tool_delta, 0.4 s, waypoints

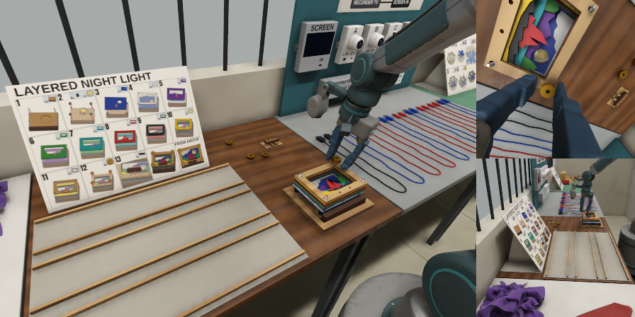R 285 418 607, -9 99 10, -67 -13 73, 34. Base. Camera 503, 3 59 81, 100 -5 0

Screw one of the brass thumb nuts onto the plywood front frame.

R512494499499517389500 B500500500
